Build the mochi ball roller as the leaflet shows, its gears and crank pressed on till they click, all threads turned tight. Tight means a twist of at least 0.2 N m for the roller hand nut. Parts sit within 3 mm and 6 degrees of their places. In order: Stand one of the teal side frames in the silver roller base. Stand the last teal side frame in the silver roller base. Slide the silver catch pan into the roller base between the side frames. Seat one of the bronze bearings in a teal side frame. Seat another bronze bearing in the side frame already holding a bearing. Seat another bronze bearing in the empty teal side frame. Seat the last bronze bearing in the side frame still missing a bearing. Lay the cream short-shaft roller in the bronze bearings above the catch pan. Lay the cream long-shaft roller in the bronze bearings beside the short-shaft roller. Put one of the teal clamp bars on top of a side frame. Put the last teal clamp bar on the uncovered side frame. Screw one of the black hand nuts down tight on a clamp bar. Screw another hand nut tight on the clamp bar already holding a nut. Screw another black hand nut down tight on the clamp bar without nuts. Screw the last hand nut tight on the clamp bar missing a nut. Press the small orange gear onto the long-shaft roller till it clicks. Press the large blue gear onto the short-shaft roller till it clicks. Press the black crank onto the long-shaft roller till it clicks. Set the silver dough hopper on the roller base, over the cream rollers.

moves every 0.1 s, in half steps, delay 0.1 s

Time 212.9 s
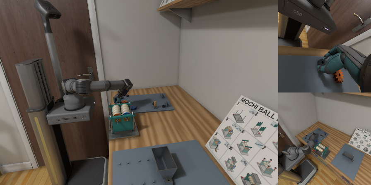C521 R452635533500600500422500562012t513521604i513554605m505537560e419572468

Ri501488496m500500497
hold
Rm500500497
hold
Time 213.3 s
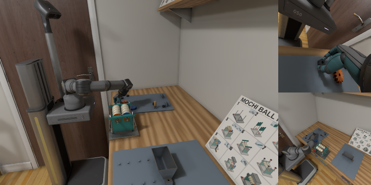C521 R452635533500600500422500562012t513521604i513554605m505537556e419572468

hold
R500492500m500500498
R500482500
R500460500
R500442500m500501498
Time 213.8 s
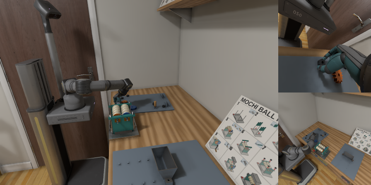C521 R452633533500600500422500562012t513521604i513554605m505537554e418570468

R500430500
R500428500e491478501
R500428500
R500428500
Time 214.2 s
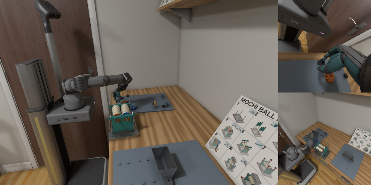C521 R452621533500600500422500562012t513521604i513554605m505538552e416565468

R500428500
R500428500
R500428500
R500428500
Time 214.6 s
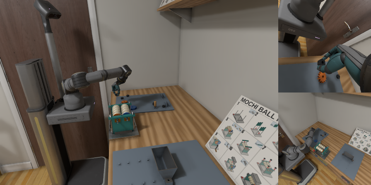C521 R452608534500600500422500562012t513521604i513554605m505538552e415560469

R502426499
R502432499e499482510
R500454500
R500478500
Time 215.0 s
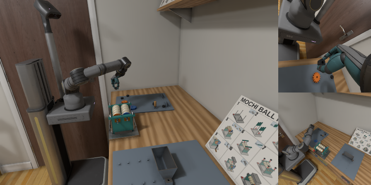C521 R452595533500600500422500563012t513521604i513554605m505538552e414556471

hold
hold
hold
R500490500
R500482500
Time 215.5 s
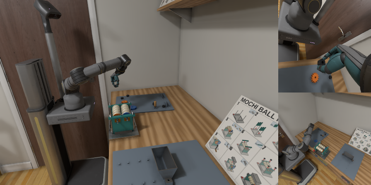C521 R452593533500600500422500562012t513521604i513554605m505538552e414556471

R500484500
hold
hold
hold
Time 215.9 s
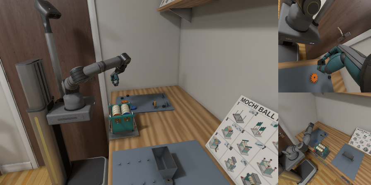C521 R452591533500600500422500562012t513521604i513554605m505538552e414555472

R502490499
R500480500
R500482500
hold
hold
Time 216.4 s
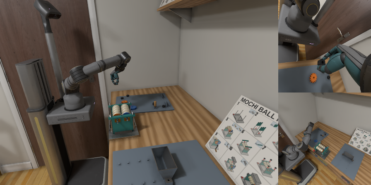C521 R452588534500600500422500562012t513521604i513554605m505538552e414554472

hold
R502490499
R502482499
R500482500
hold
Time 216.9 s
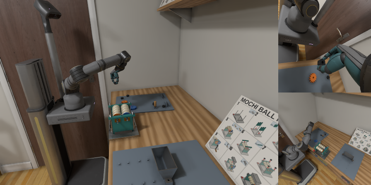C521 R452586533500600500422500562012t513521604i513554605m505538552e414554473

hold
hold
R502490499
R500482500
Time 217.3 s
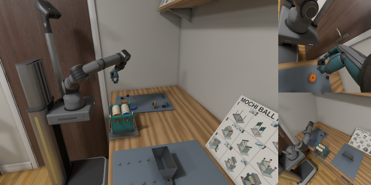C521 R452585533500600500422500562012t513521604i513554605m505538552e414553473

R500482500
hold
hold
hold
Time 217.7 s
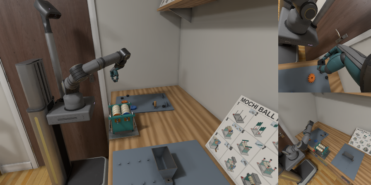C521 R452583533500600500422500562012t513521604i513554605m505538552e414553473

R502490499
R500482500
R500484500
hold
hold
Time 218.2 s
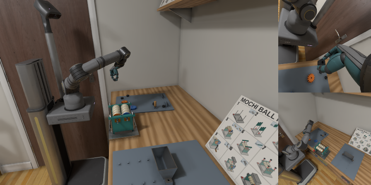C521 R452581533500600500422500562012t513521604i513554605m505538552e414552474

hold
R502490499
R502480499
R500482500
hold
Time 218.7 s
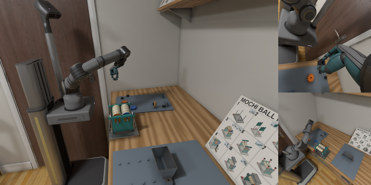C521 R452579533500600500422500562012t513521604i513554605m505538552e414551475

hold
hold
B502504500
B506516499
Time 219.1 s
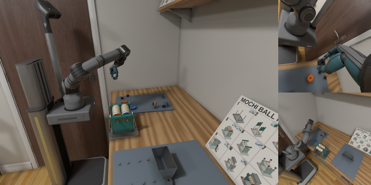C521 R452578534500600500422500562012t513521604i513554605m505538552e414551475

B512530499
B516540499
B517541499
B513533499
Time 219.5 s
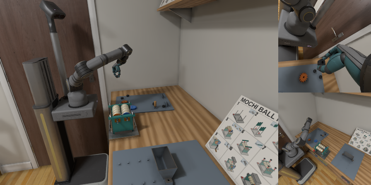C521 R456578550500600500422500563012t513521604i513554605m505538552e418551490

B507518499
hold
hold
Rt502514496i502489497
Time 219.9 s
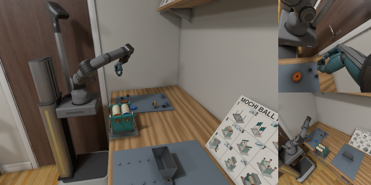C521 R457578553500600500422500563012t513521604i513554605m505538552e419551495

hold
hold
hold
R499486491499490498500
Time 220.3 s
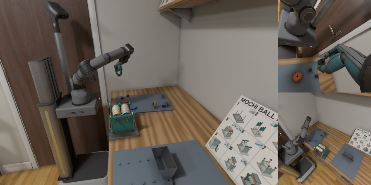C521 R457578554500600500422500563012t513522604i513555605m505538552e419551495

R499474482497478495500
R493470460494466490500
R490478439490460487500e478482499
R487492425491458484500e451460496
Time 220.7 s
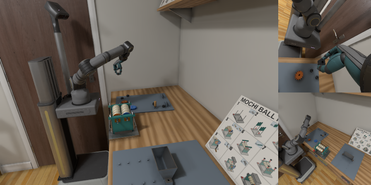C521 R457574547506600497413506548012t513522604i513555605m505538552e418549496

R487504417491460484500e430446499
R486516411494460485500e420446498
R486524404495458487500e424460496
R485532398497456490500e430474490
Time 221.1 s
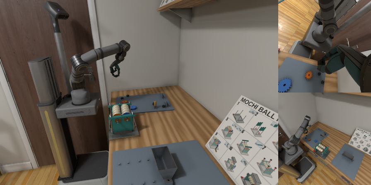C521 R454576532516599496404517524012t513522604i513555605m505538552e405541495

R486536395497454495500e437486488
R486540392497454499500e447494489
R488542391498452504500e457498490
R490544395498452508500e468498493
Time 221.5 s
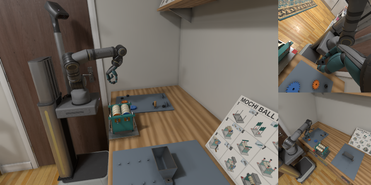C521 R451583512518598501402518495012t513522604i513555605m505538552e395539493

R492546398497450511500e477490504
R494548402495448515500e484482516
R494548406493446516500e493476527
R497548414491446517500e498474529
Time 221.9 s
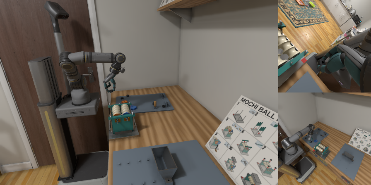C521 R449592494509600504407510464012t513522604i513555605m505538552e391537495

R499544427490446515500e503476529
R502536448493454511500e503478529
R503528468494464506500e502480527
R504516486497478502500e499486519
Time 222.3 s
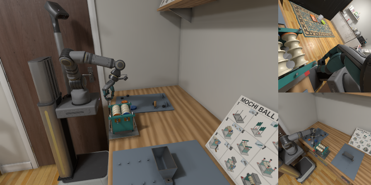C521 R448599483500600501421501439012t513522604i513555605m505538552e392533499

hold
hold
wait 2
R500504500
R500510500
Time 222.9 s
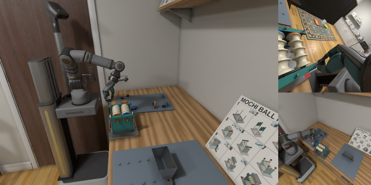C521 R449600483500600500424500435012t513522604i513555605m505538552e392532501

R500512500
R500514500
R500512500
R500514500
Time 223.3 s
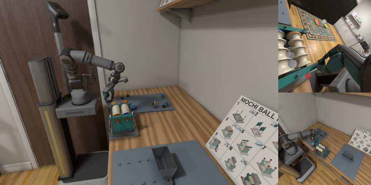C521 R448602483500600500424500435012t513522604i513555605m505538552e392532500

R501512502
R503512501
R502510499
R502508499
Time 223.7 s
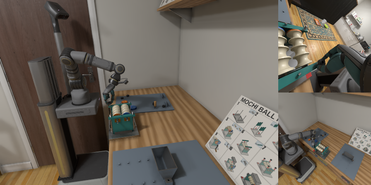C521 R448605483500600500424500435012t513522604i513555605m505538552e393533499

R500506500
R500506500
hold
hold
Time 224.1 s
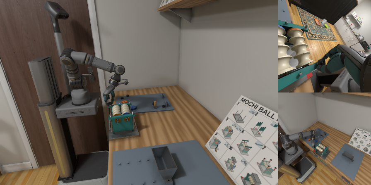C521 R448606483500600500424500435012t513522604i513555605m505538552e393533499

hold
R500502500500526500500
R500502500500554500500
R500502500500586500500
R500504500500604500500e536532475
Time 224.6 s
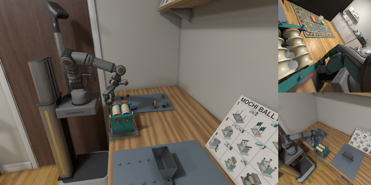C521 R448606483501600500412501452012t513522604i513555605m505538552e396535498

R501504502501614502500
R501504502501616502500
R501502502501612502500
R502502499500602500500
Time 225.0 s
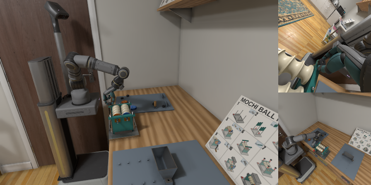C521 R448606483500600500402500519012t512522604i513555605m505538552e400540494

R502502499502580499500
R502502499502556499500
R500502500502530499500
hold
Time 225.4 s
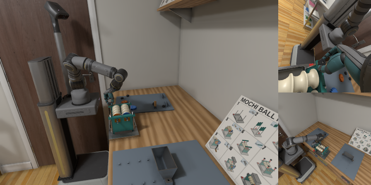C521 R448606483500600500421500561012t512522604i513555605m505538552e399540493

R503502501500504500500
hold
hold
Rt503510498i501491498
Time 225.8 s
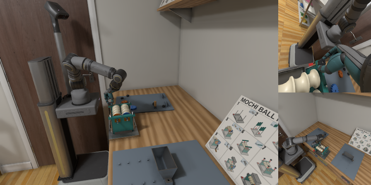C521 R449606483500600500423500564012t512522604i513555605m505538552e399540493

Rt501503499i500497499
Rt500499500i500501500
R500502500i500501500
R500502500t500498500i500502500
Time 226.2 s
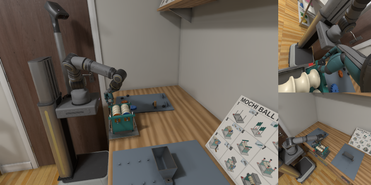C521 R449606483500600500423500564014t512521604i513557605m505538552e399540493

hold
R503500498
R513498490
R524494486i500501500m500499504
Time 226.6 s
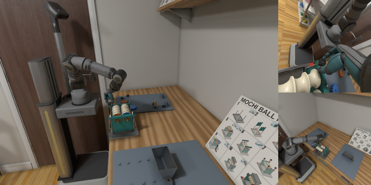C521 R449606483500600500423500564017t512520604i513559606m505538552e399541492

R530494499
R525496520
R504498535i500490499
R477500536i501490498e474478511
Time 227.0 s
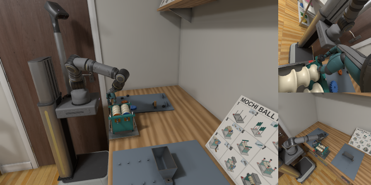C521 R453605485500600500423500564017t512519604i513561606m505537556e402542493

R461500516i500496499m500500502
R461500492i500501500
R468500472
R475500461t505504501m500500502
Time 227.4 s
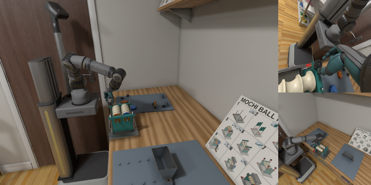C521 R447606485501600500423501564021t506514604i513558605m505537558e396539494

R496500456t509507501
R521500460t509510500m500500502
R539500484t503505499m500500502
R542500508t499501499
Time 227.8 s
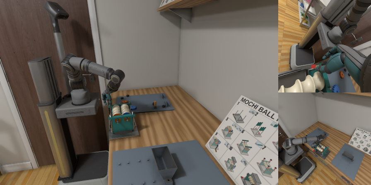C521 R448606479501600500423500564014t515521604i513559605m505537560e399542491

R534500531t498499500m500500502
R529500543
R508500546i499491499
R481500539i499490499
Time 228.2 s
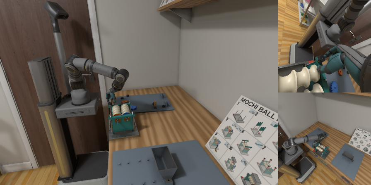C521 R453606485500600500423500564016t513520604i513561605m505537562e402542492

R461500516i500496500
R461500492i500500501
R467500471i500501500
R474500459i500501500
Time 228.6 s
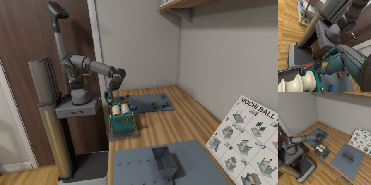C521 R447606485501600500423501564021t506514604i513558606m505537562e397538494

R495500455t508507500
R522500462t508510499
R540500486t503504500
R543502510t500501500
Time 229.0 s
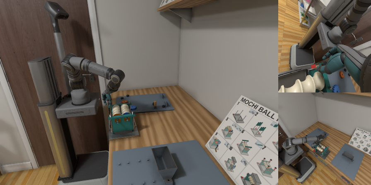C521 R448606479500600500423500564014t514521604i513559605m505537562e399542491

R535500528t499499500
R529500543
R508500546t499499500i499490499e492490507
R479500540i499489498
